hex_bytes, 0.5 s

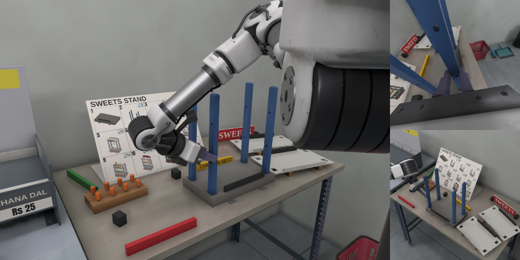R 44 306 707, 71 48 52, 58 1 -81, 21. Base. Camera 457, 0 31 95, 100 -1 0

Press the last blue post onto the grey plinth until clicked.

88B80479A800800800E50800800800
